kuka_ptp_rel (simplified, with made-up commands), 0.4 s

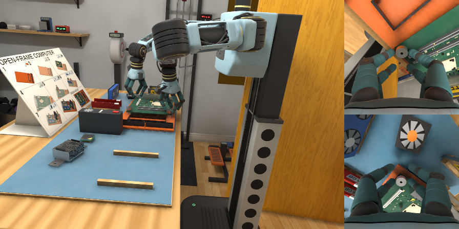R joints 93 34 -113 92 -94 71 21, 501 -157 57, 5 -7 -100, -78 -62 0, 27, tips 19 -22 131, 19 21 131, -19 22 131, -19 -22 131. L joints 86 34 -108 124 83 -66 -128, 304 40 58, -13 -16 -98, 80 -60 0, 27, tips 19 21 131, 19 -22 131, -19 -19 130, -19 19 130. Torso joints 748. Base. Camera 289 1030 396, 1 -94 -35, -100 -4 6

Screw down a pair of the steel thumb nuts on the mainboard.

R: PTP_REL {A1 -0.30, A2 0.35, A3 0.32, A4 0.27, A5 -0.02, A6 -3.89, A7 -45.20}
R: GRIP(27.1)
L: PTP_REL {A1 -2.65, A2 1.70, A3 1.40, A4 4.64, A5 -13.79, A6 -1.49, A7 51.75}
L: GRIP(26.9)
L: SET_ring({ring_x 0.0, ring_y 0.9, ring_z -0.4})
